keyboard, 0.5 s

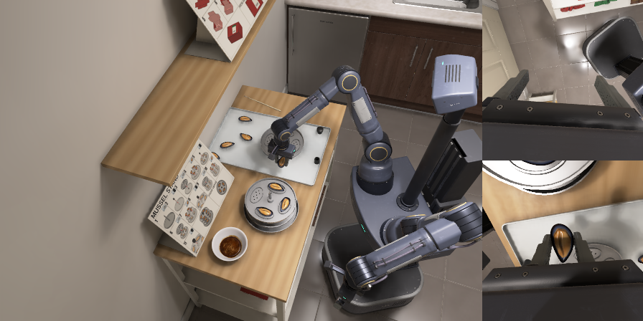R 50 1386 978, 0 100 0, -90 0 43, 36. L 228 1322 381, -7 100 5, 57 0 82, 110. Base. Camera 1503, -8 81 58, 100 10 0

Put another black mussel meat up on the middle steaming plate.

R> a79 r14 s84 x3
